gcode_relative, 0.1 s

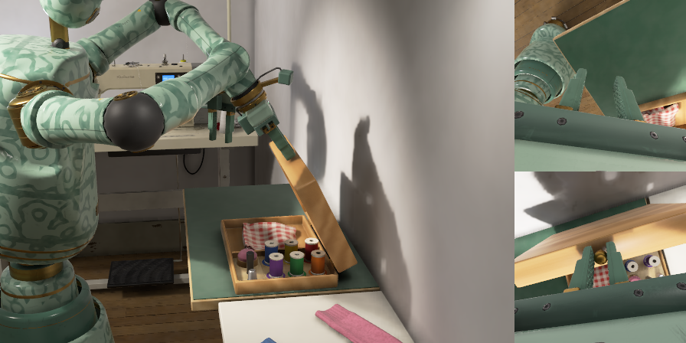R 572 -270 234, 56 -4 -83, -8 -100 -1, 18. L 473 119 157, -6 -7 -100, 78 -62 0, 38. Base. Camera 327 -1482 619, 14 93 -33, 99 -15 0

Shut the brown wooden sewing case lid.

T1 G91 G1 X-16.3 Y0.3 Z-9.1 A0.3 B1.6 C0.1 S12.7
